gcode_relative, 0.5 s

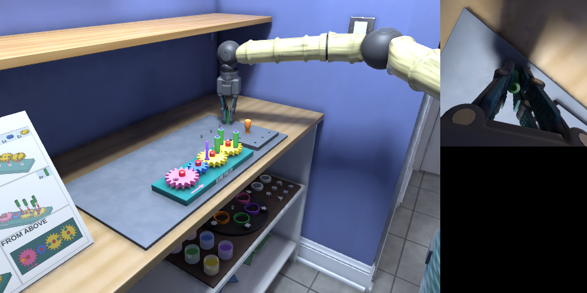R 924 -435 42, 0 0 -100, -89 -45 0, 11. Base. Camera 215 474 491, 57 -69 -45, -77 -64 0

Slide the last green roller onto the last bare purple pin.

G91 G1 X0.7 Y0.0 Z14.3 A0.0 B0.0 C0.0 S0.0
